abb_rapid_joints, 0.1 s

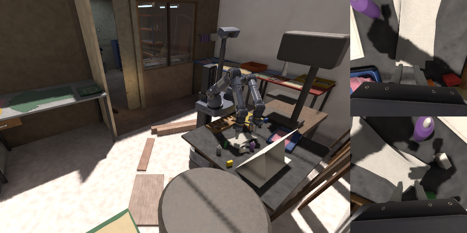R joints -2 41 -35 96 6 40 -59, 463 -375 875, 0 0 -100, 52 -85 0, 31. L joints -44 80 -12 48 -3 65 -59, 511 -191 876, 0 -1 -100, -98 20 0, 30. Torso joints 546. Base. Camera 989 -1538 1759, -64 58 -51, 67 74 0
T_ROB_R: MoveAbsJ [-2.4,41.3,-34.8,95.9,5.9,39.9,-59.2], vmax, fine, tool0;
T_ROB_R: g_MoveTo 30.6;
T_ROB_L: MoveAbsJ [-44.2,80.2,-12.1,48.1,-3.3,64.8,-59.0], vmax, fine, tool0;
T_ROB_L: g_MoveTo 30.1;
Set_torso [546.0];
Set_base [0.0,0.0,0.0];

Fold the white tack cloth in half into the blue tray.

T_ROB_R: MoveAbsJ [-4.3,40.7,-37.3,98.2,8.1,38.9,-51.8], vmax, fine, tool0;
T_ROB_R: g_MoveTo 33.6;
T_ROB_L: MoveAbsJ [-44.4,78.8,-12.0,50.9,-3.5,63.5,-59.6], vmax, fine, tool0;
Set_base [-0.1,-0.1,0.0];
